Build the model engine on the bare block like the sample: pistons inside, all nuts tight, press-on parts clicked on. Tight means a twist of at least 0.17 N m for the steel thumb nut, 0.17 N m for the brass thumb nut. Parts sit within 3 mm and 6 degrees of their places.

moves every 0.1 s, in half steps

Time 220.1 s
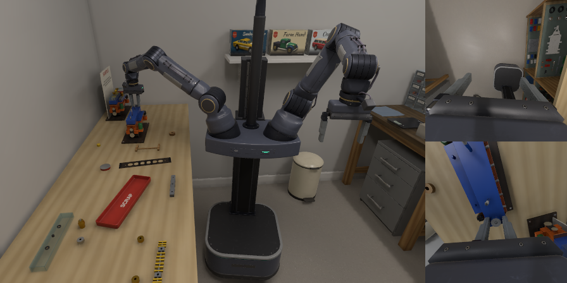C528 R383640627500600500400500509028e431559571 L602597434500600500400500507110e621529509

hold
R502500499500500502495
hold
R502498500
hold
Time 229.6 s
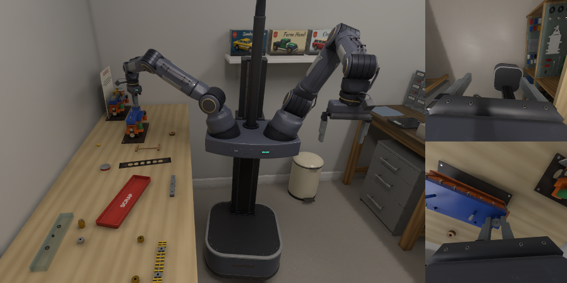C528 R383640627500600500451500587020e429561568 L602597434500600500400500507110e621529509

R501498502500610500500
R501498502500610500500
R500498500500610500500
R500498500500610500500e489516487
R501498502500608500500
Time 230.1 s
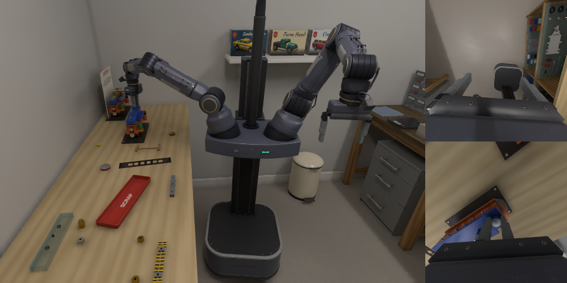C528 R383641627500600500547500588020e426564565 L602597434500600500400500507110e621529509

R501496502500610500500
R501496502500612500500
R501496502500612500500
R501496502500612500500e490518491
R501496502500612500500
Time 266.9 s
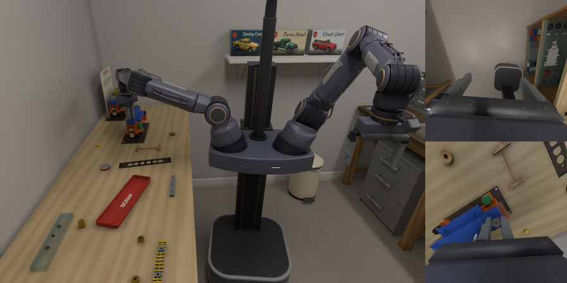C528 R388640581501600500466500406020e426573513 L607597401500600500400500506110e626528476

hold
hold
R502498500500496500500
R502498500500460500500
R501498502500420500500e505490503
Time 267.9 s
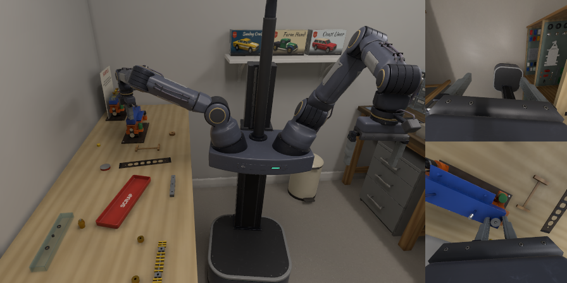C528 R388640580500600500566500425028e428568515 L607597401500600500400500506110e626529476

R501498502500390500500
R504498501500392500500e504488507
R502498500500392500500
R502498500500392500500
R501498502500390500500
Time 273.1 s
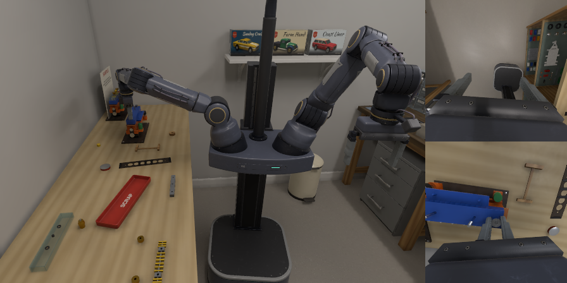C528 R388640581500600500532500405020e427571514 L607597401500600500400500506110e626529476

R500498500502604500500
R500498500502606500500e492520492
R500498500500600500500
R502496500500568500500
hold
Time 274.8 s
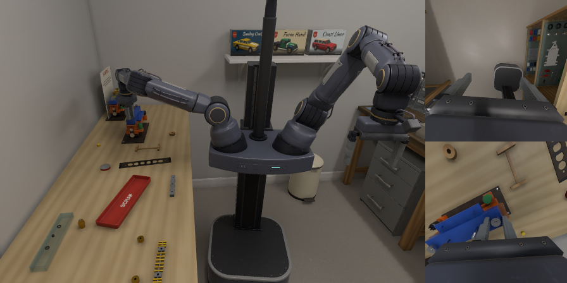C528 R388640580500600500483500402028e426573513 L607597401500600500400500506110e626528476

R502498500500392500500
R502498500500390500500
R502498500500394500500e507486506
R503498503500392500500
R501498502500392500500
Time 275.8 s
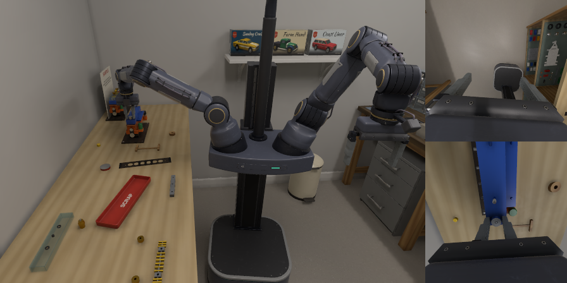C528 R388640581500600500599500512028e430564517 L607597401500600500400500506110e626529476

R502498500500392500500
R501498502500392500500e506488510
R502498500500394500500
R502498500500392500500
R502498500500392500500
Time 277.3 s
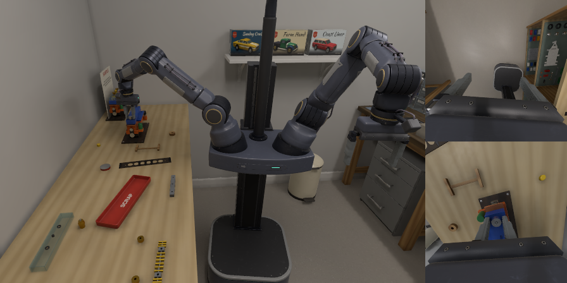C528 R388640580500600500400500499028e438553528 L607597401500600500400500506110e626529476

R502498500498454500500
R501498502
hold
R502500500500500500495
hold
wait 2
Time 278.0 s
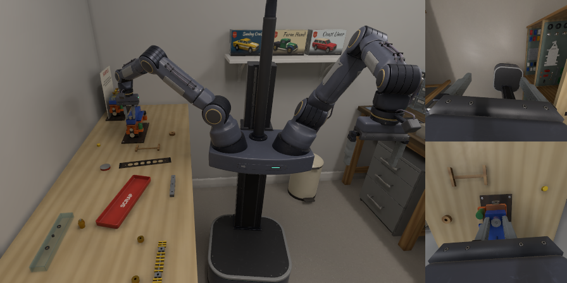C528 R388640580500600500401500486028e439552529 L607597401500600500400500506110e626529476

R502498500
R502498500500500500495
hold
R502498500500500500495
hold
R502498500500500500495
R502498500500520500500
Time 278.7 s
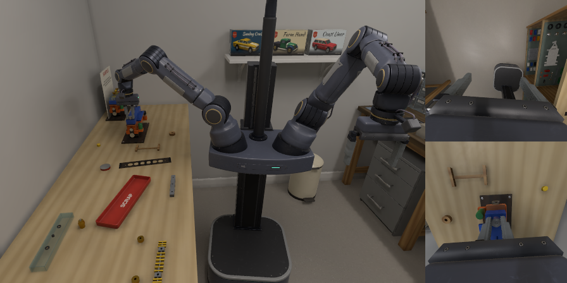C528 R388640580501600500401501486020e439552529 L607597401500600500400500506110e626529476

R502498500500562500500e491508485
R502498500502598500500
R502498500502612500500
R502498500500610500500
R502498500500610502500
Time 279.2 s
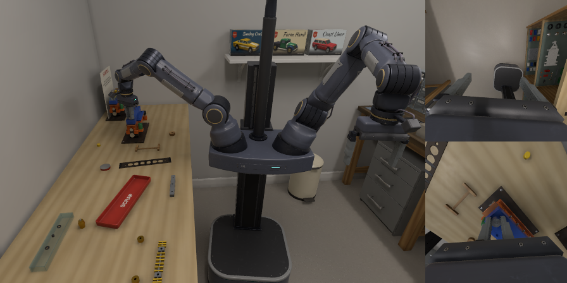C528 R387641580500600500420500561020e436555526 L607597401500600500400500506110e626528476

R504498501500612500500
R504498501500610500500
R504498501500612500500e488516481
R504498501500612500500
R504498501500610500500
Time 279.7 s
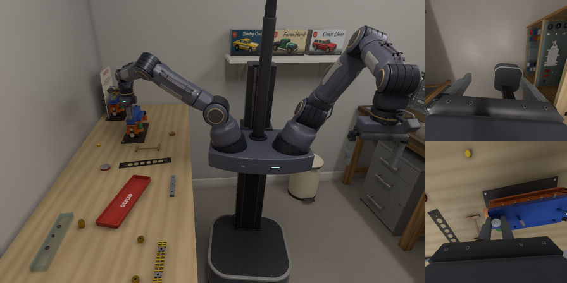C528 R387641581500600500510500599020e433558522 L607597401500600500400500506110e626528476

R504498499500610500500
R504498499500610500500
R504498499500612500500e488520483
R502498499500614500500
R502498499500610500500
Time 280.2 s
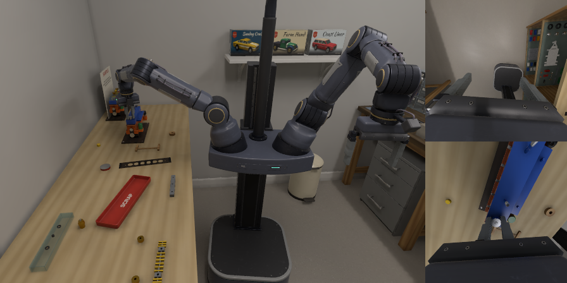C528 R388641581500600500590500544020e431563518 L607597401500600500400500506110e626529476

R502498499500610500500
R502498499500614500500
R502498500500612500500
R501498502500614500500e488524489
R503498503500592500500
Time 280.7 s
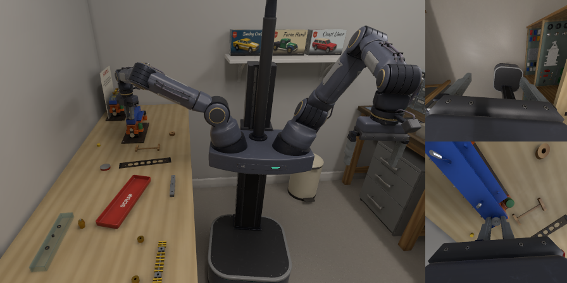C528 R387640580500600500586500449020e428567515 L607597401500600500400500506110e626529476

R504498501500550500500
R504498501500518500500
hold
hold
R504498501500542500500
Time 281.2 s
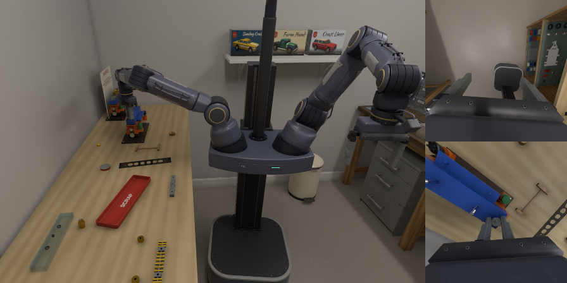C528 R387640580500600500572500431020e428568515 L607597401500600500400500506110e626529476

R504498501500578500500
R504498501500564500500
R504498501500528500504
hold
hold
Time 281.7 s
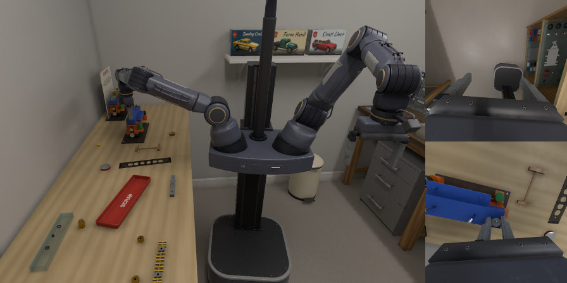C528 R388640581500600501541500409020e427569514 L607597401500600500400500506110e626528476

hold
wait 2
R502498500500528500500
R502498500500552500500e495514497
R502498500500540500500
R502498500500516500504
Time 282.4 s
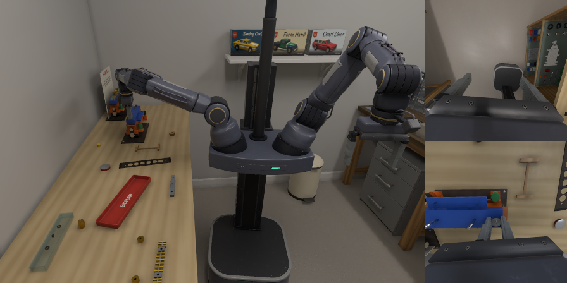C528 R388640581501600501518500402020e427571514 L607597401500600500400500506110e626529476

hold
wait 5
R502498499500500502510
R502498499500500502508
hold
hold
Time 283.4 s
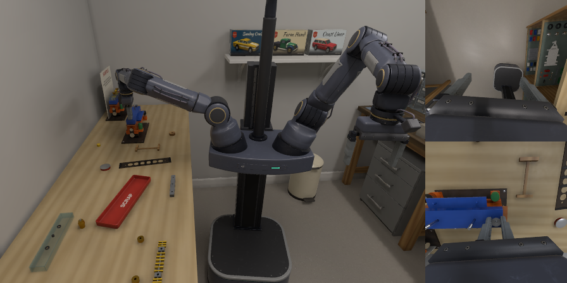C528 R388640580500600501517500401025e427571513 L607597401500600500400500506110e626529476

R504498501
hold
R501500502500480500500
R501498502500442500500
R501498502500412500500
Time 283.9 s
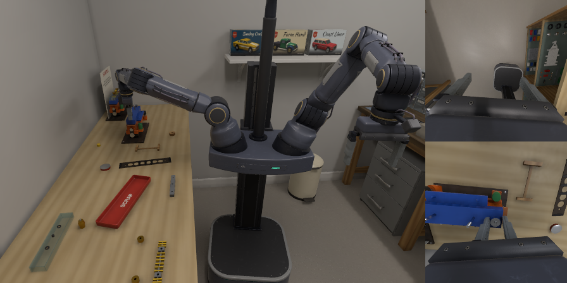C528 R387641580500600500535500406028e427570514 L607597401500600500400500506110e626529476

R503498503500402500500e504488507
R504498501498400500500
R502498500500402500500
R501496502500400500500
R502498500500400500500
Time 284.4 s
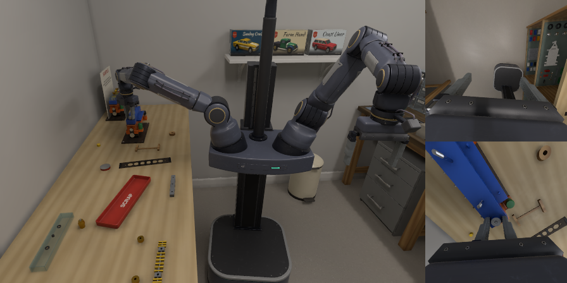C528 R388640580500600500595500469028e429566516 L607597401500600500400500506110e626529476

R501498502500402500500e504490507
R503498503500402500500
R505488497500422500512
R507468487500456500500
R515464467500476500500
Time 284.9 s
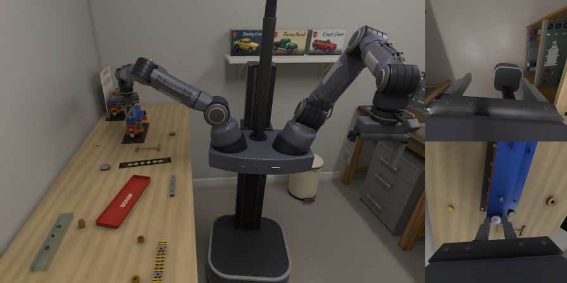C528 R388638579500600500592500539032e432561517 L607597401500600500400500506110e626529476

R526480436500472500500
R534498414500464500500
R538506404500462500500
R540508405500462500500
R538508406499462498500e554452458
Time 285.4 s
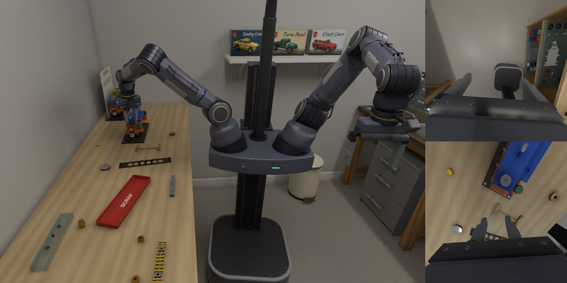C528 R396637558499600501576500565040e444546504 L607597401500600500400500506110e626529476

R538508406499460498500
R538510404500460500500
R538510404500460500500
R538508406500462500500
R538508404498462500500
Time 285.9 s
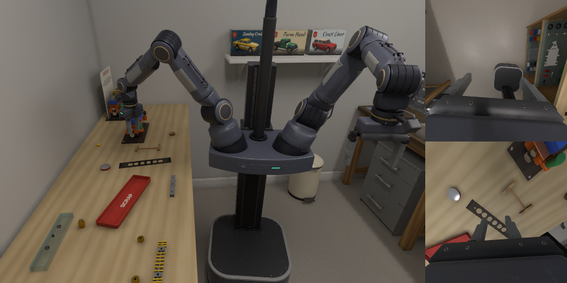C528 R406639533500600501548500588040e460534499 L607597401500600500400500506110e626529476

R538508406498462500500
R538508406500462500500
R538508406500462500500
R538510404498460500500e529486499
R536510404498460500500e522490493
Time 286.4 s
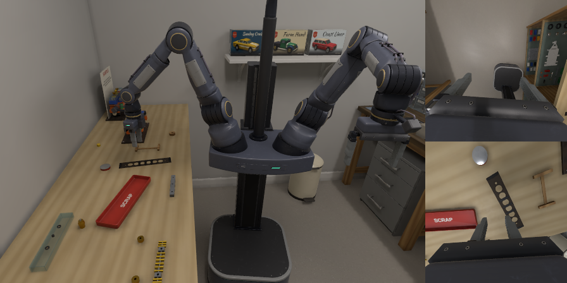C528 R416642507499600500514500599040e471527502 L607597401500600500400500506110e626529476

R536508406500462500500
R538508406500462500500
R538508406500460500500
R538508404500460498500
R538508406499462498500
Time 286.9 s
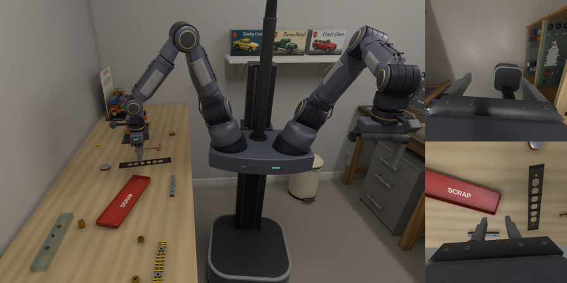C528 R426645482500600501478499598040e474527497 L608597401500600500400500506110e626528476

R536510406498462500500
R535508408498462500500
R538508404500460500500
R538508404500460500500
R538510404498460500500
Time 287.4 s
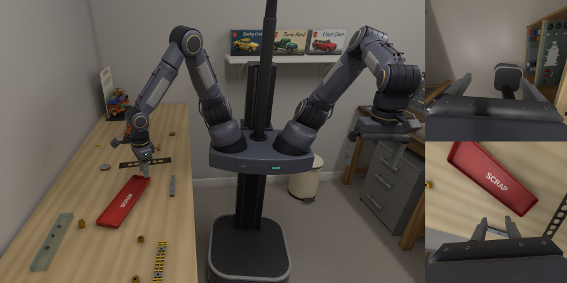C528 R435647456500600501446499584040e477529486 L608597401500600500400500506110e626528476

R536510406498460500500
R535508408498462500500
R536508406498462500500
R538508404500460500500e518526445
R538508404500460500500e520530443
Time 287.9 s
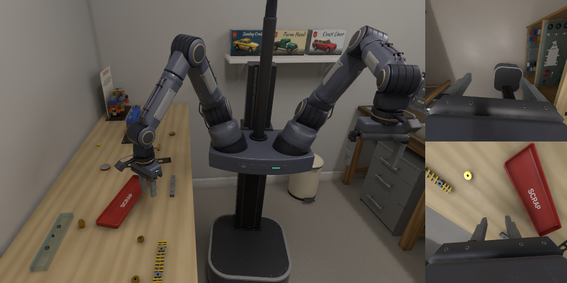C528 R445650431500600501419500559040e481535472 L608597401500600500400500506110e626528477

R538508406498462500500
R536508406498462500500
R536510406498462500500
R536510406498462500500
R536508406500462500500
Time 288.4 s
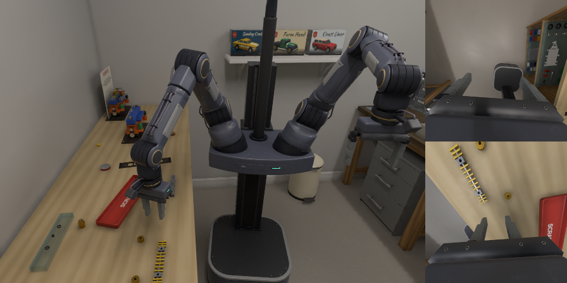C528 R455653405500600500404500527040e484545459 L608597401500600500400500506110e626528477

R535508408500462502500
R536508406498460501500
R530508419498466500500
R524506438498474500500
R516504461500484500500
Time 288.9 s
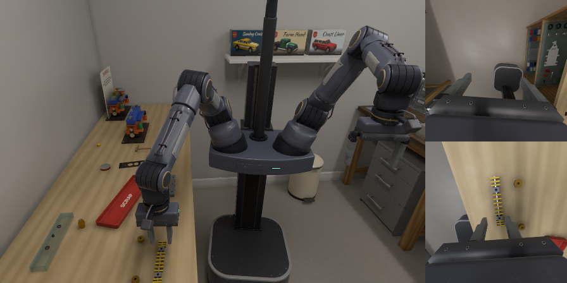C528 R463655383500600500400500496040e486557448 L608597401500600500400500506110e626528477

R508500483500492500500
hold
hold
hold
hold
R500498502
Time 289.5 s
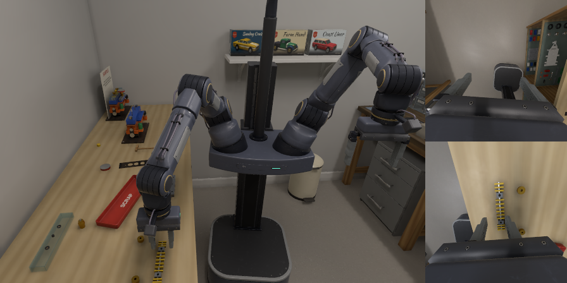C528 R464656381500600500400500492040e486559446 L608597401500600500400500506110e626528477

R498498501
hold
hold
hold
R494524500
R488548497498502500500
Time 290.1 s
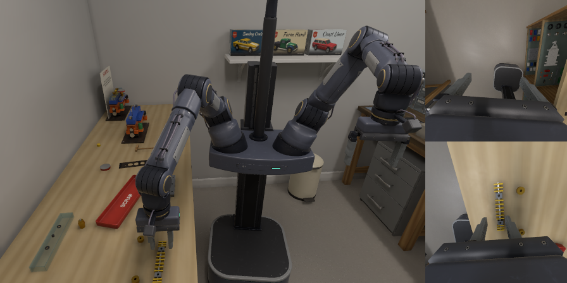C528 R464657381500600500400500492040e486561446 L608597401500600500400500506110e626528477

R486562497
R488558497
R494552500500502500500
R498542501
R500524502
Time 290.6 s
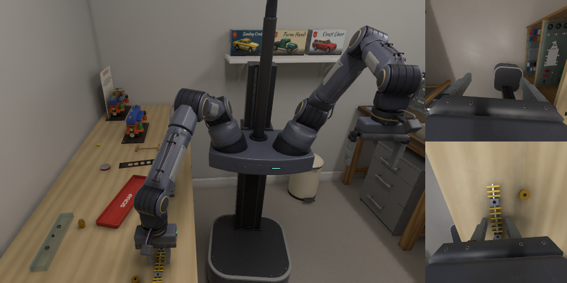C528 R461671380500600500400500494040e484570441 L608597401500600500400500506110e626528477

hold
hold
R501496502500500502495
hold
hold
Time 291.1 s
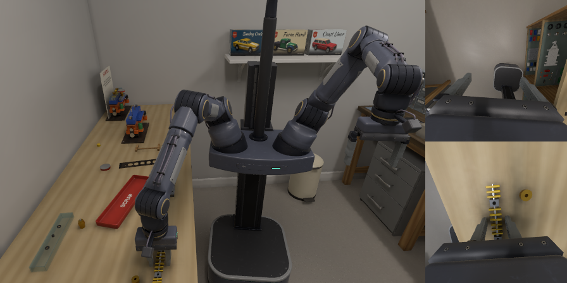C528 R461673380500600500400500494040e484570441 L608597401500600500400500506110e626528477

hold
hold
R500498502500500500495
hold
R500500502500500500495
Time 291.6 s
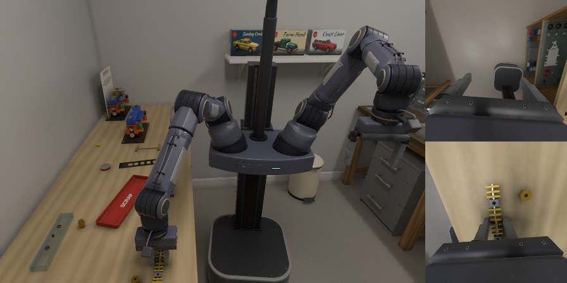C528 R461673380500600500400500494030e484570441 L608597401500600500400500506110e626528477

hold
R501500502500500500495
hold
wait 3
R495482519
R488468540
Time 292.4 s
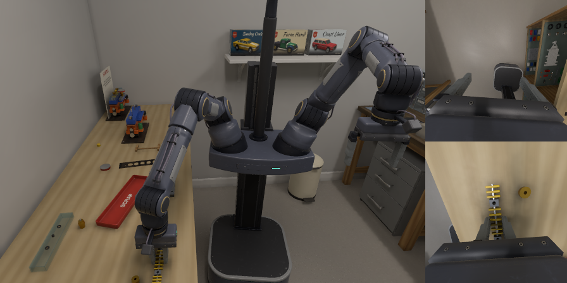C528 R460671382499600500400499494025e484569442 L608597401500600500400500506110e626528477

R476462570e491438537
R470470596500498500500e485432546
R465472609e478432554
R464474611e475438558
R464476611e475444558
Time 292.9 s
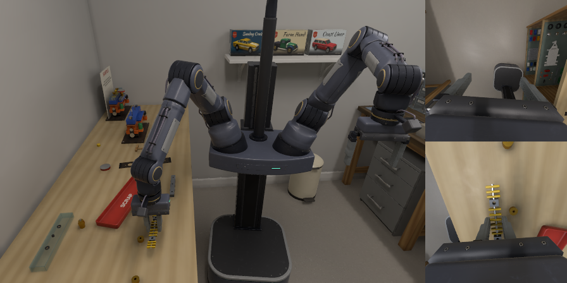C528 R452664407499600499400499493025e479551455 L608597401500600500400500506110e626529477

R465476609e475450560
R465476607e476456562
R465476609e477458566
R464474611500498498500e477460566
R465474609
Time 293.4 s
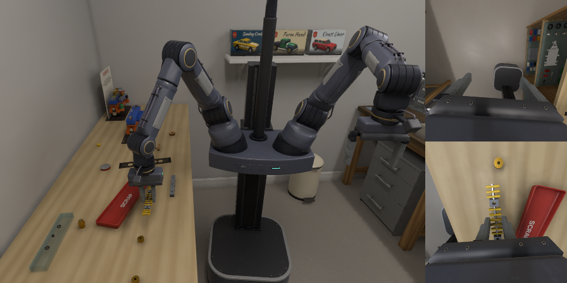C528 R443658432500600500400500492025e473538472 L608597401500600500400500506110e626528477

R465476609
R465476609
R465476607
R465476607
R465476609
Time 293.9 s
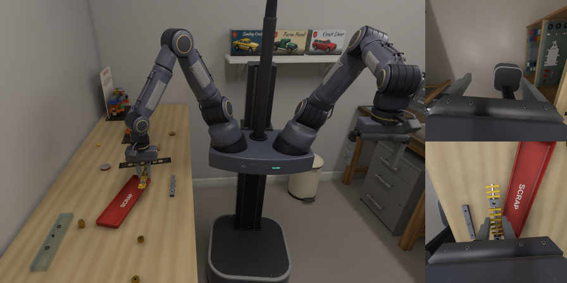C528 R433652463500600499400500492025e469531492 L608597401500600500400500506110e626528476

R467474609500498500500
R467474609
R465476607
R465476609502500500500
R465476609
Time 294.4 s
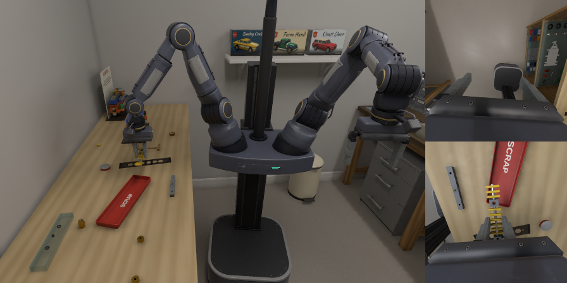C528 R423645491500600499400500491025e470527508 L607597401500600500400500506110e626528476

R467476607
R464476611
R464476611500498500500
R465476609
R465476607
